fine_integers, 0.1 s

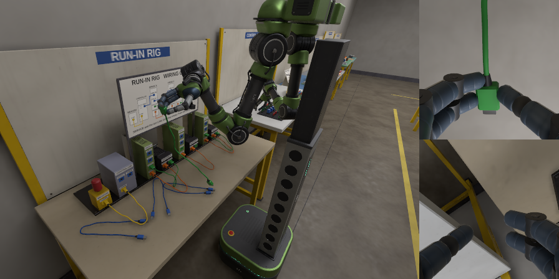R 346 -448 244, 41 8 -91, 41 88 26, 30, tips 0 -24 146, 12 23 146, -12 23 147. L 217 641 589, 0 94 -35, -100 0 0, 14, tips 0 16 144, 12 -13 145, -12 -17 147. Base. Camera -258 1066 843, 50 -71 -50, -80 -60 5
34555,-44835,24395,6519,26597,2472,2977,0,-2399,14568,1151,2276,14638,-1152,2301,14700,21714,64139,58856,-14633,14698,10209,1352,0,1586,14412,1152,-1265,14539,-1151,-1686,14685,0,0,0

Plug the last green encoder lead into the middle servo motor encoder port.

34518,-44871,24394,6519,26592,2481,2986,0,-2345,14557,1152,2230,14628,-1151,2236,14699,21702,64116,59109,-14616,14676,10230,0,0,599,14033,1151,-600,14275,-1151,-620,14307,-2,3,-1
